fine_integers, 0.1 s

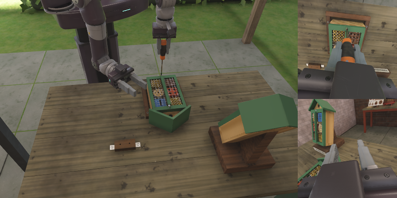R 505 -70 219, 96 26 -4, 26 -97 0, 46. L 359 136 234, 0 1 -100, 47 88 0, 27. Base. Camera 1026 -342 763, -60 36 -71, 52 86 0
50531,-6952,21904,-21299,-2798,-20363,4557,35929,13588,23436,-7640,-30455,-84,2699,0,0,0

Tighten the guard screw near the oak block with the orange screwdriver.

50588,-6936,21896,-21306,-2801,-20359,4556,35944,13567,22964,-14260,-27886,-35,1740,-3,2,0
